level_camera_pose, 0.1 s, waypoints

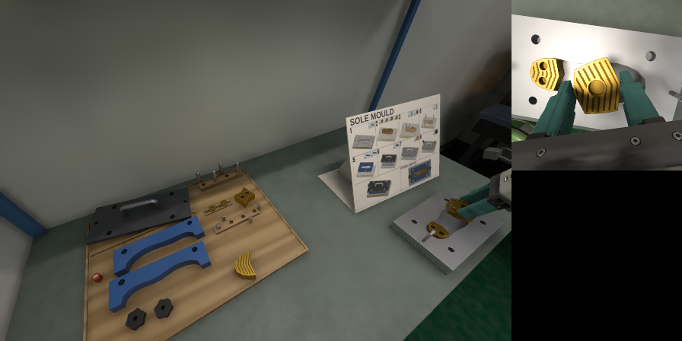R 577 446 347, -25 94 21, 68 2 73, 53. Base. Head -35 42. Camera 541, 0 67 74, 100 0 0
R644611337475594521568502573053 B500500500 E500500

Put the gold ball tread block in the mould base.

R645612336481593530586501551043 B500499500 E501500
